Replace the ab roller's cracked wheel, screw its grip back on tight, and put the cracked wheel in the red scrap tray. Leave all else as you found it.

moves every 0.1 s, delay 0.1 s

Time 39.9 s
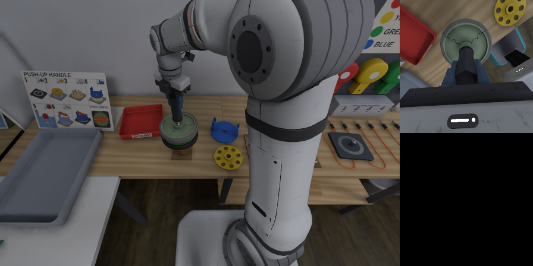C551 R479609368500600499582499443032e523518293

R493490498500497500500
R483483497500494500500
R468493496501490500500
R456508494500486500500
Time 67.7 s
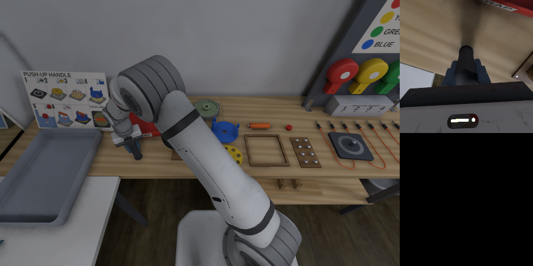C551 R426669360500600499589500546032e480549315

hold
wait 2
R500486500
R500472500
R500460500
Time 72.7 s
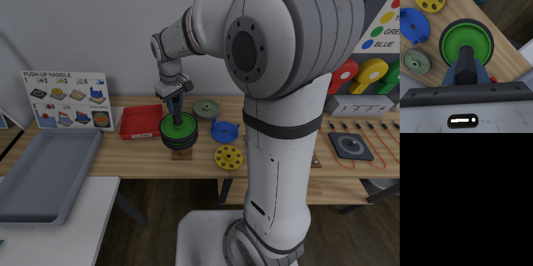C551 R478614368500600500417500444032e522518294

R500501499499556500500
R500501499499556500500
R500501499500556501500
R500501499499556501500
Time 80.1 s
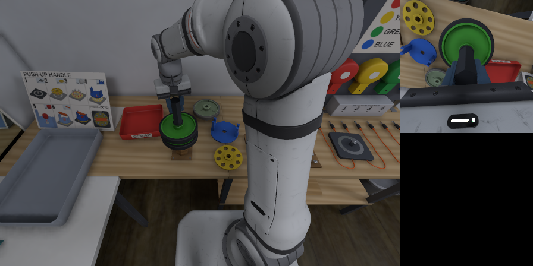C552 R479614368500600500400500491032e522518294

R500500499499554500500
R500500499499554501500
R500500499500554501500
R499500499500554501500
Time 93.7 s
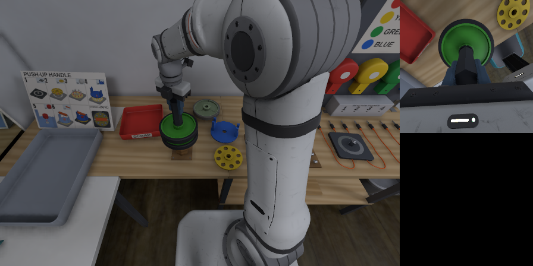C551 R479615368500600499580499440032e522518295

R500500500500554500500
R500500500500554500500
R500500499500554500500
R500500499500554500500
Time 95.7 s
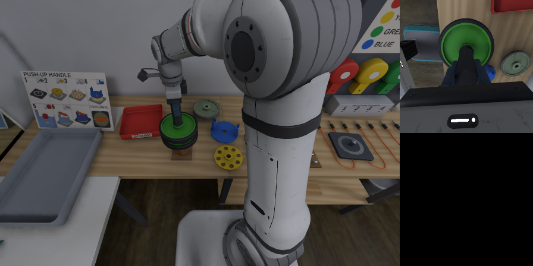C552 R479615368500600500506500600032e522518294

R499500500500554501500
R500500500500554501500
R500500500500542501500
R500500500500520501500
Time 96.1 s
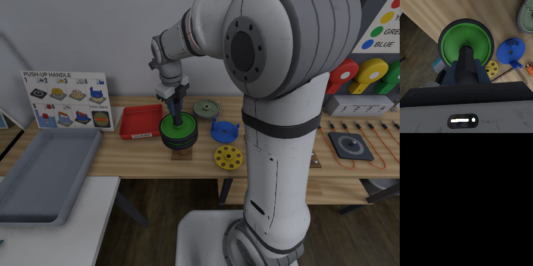C551 R479615368500600499568500574032e522518295

hold
R499500500
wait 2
R499500500500500501513
hold
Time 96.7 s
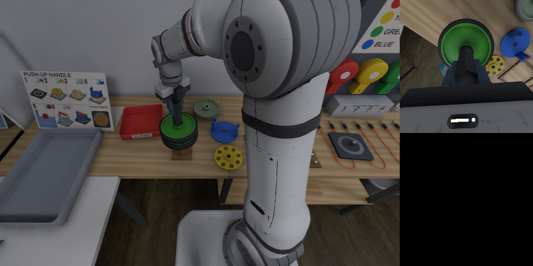C551 R479615368500600499574500567032e522518295

hold
hold
R501499500500497500500
R501500500500479500500
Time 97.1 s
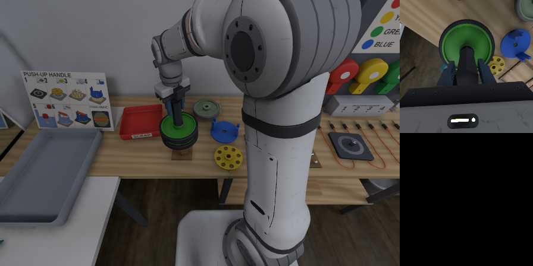C551 R478615368500600499574501567045e522518295

R500500500500460500500
R500500500500451500500
R500500500500449500500
R500500500500449500500
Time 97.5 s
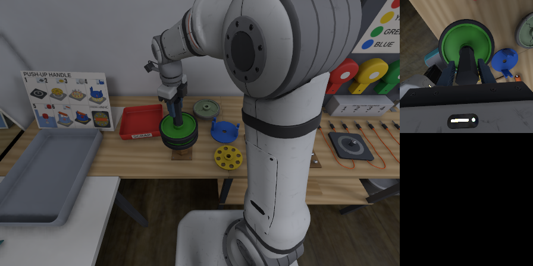C551 R479615368500600499525501597045e522518295

R500499500500449500500
R500499500500449500500
R500500499500449500500
R500500499500449500500
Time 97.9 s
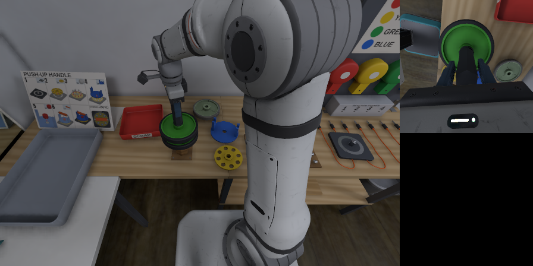C551 R479615368500600499459501591045e522518295

R500500500500449500500
R500500500500449500500
R500500500500450500500
R500499500500450500500
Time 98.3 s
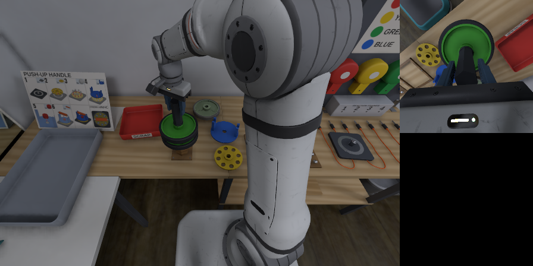C551 R479615368500600499407500538045e522518295

R500499500500449500500
R500500500500449500500
R500500500500449500500
R500500500500449500500
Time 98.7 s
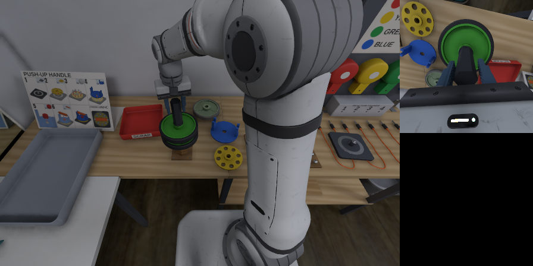C551 R478615368499600499407499464045e522518295

R500500500500449500500
R500500500500449500500
R500500500500449500500
R500500500500449500500
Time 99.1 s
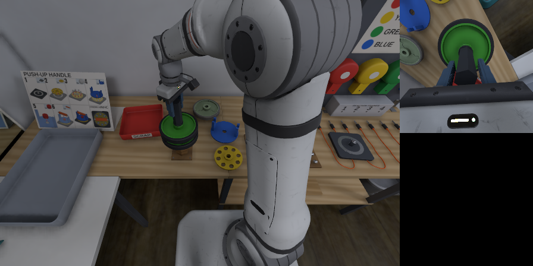C551 R478615368499600499457499410045e522518295

R500500500500453500500
R500500500501470500500
hold
hold
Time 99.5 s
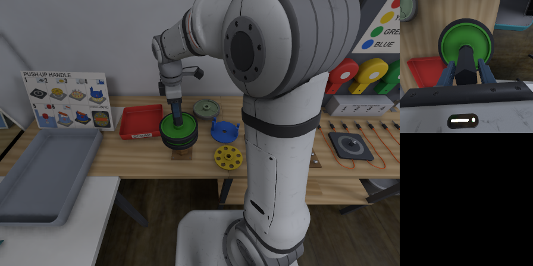C551 R478615368499600499521499402045e522518295

hold
R500500500500500500460
R501499500500500500460
R500499500500500500460
R500500500500500500462
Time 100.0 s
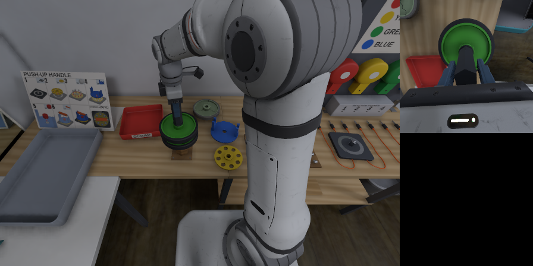C551 R479615368500600499521499402038e522518295

hold
hold
R500500499500504500500
R500500499500522500500
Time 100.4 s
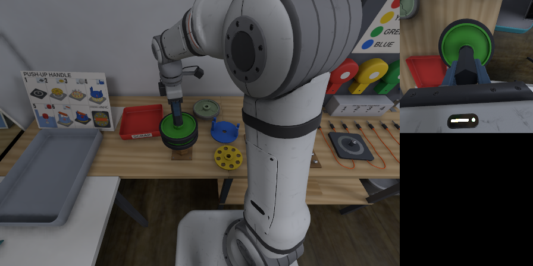C551 R479615368500600499521499402032e522518295

R500500500500541500500
R500500500499550500500
R500500500499552500500
R500500499500552500500
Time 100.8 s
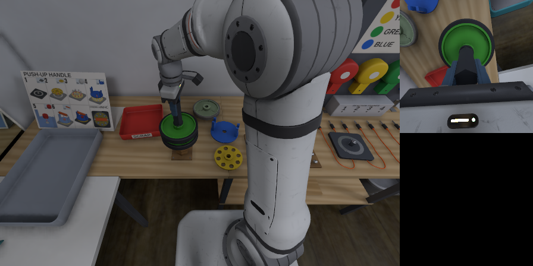C551 R479615368500600499471499404032e522518295

R500500499500552500500
R500500499499552500500
R500500499499553500500
R500500499499553500500
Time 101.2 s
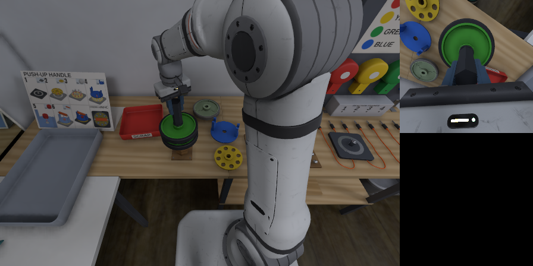C552 R479615368500600500412500453032e522518295

R500500499499552500500
R500500499499552501500
R500500499499552501500
R499500499499552501500
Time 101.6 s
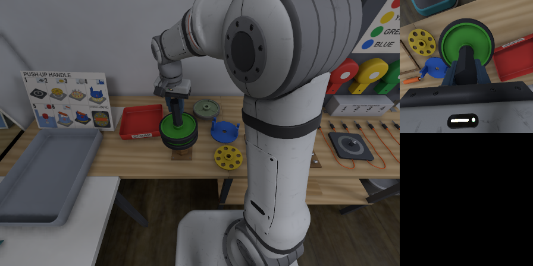C552 R479615368500600500407500538032e522518294

R499500499499552501500
R499500499499553501500
R499500499499553501500
R499500499500552501500
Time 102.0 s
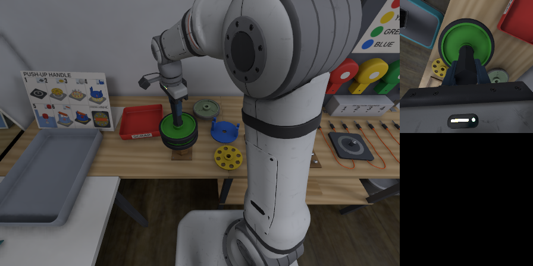C552 R479615368500600499461501592032e522518295

R499500500500551501500
R499500500500544501500
R499500500500536501500
R499500500500527501500
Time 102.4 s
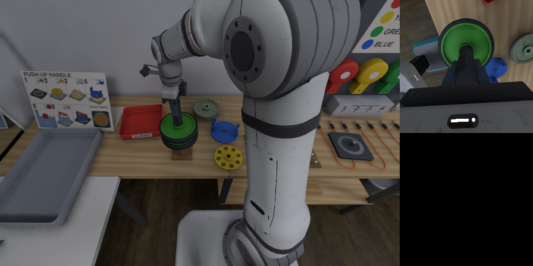C551 R479615368500600499522501598032e521518295

R499500500500519501500
R499500499500512500500
hold
R499500499500506500500
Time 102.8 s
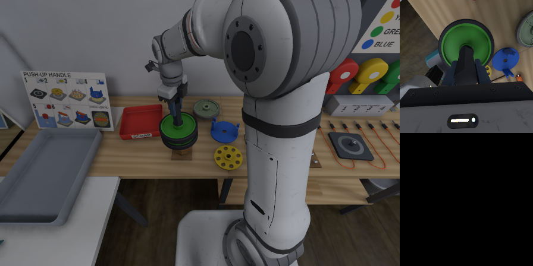C552 R479615368500600499545501589033e521518295

hold
hold
R499500499500505500533
hold
hold
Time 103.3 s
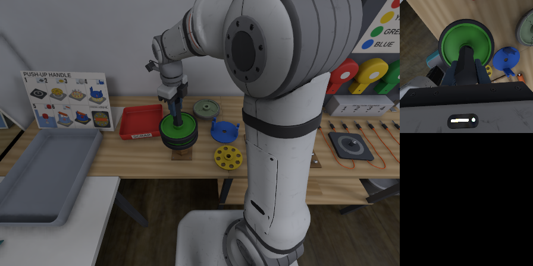C552 R479615368499600499546501589033e522518295

hold
hold
hold
hold
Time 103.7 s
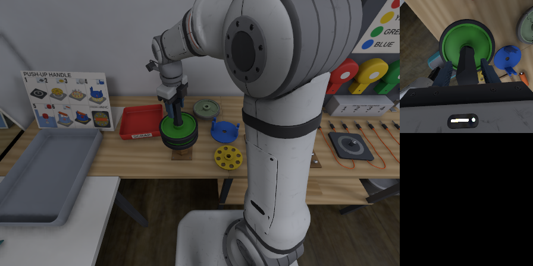C551 R478615368499600499549501587061e522518295

R500500500
hold
hold
R500485500
R500470500500499500500
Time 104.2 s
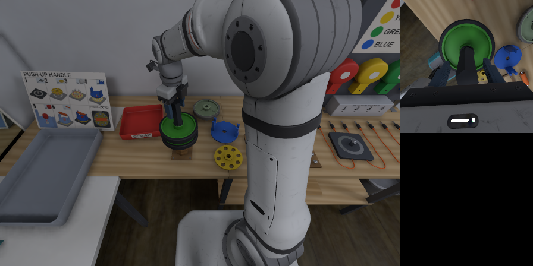C552 R479613368499600499550501587066e522518294

R501458501501496499500
R503457505501490499500
R510467521502475497500
R518481538504461495500
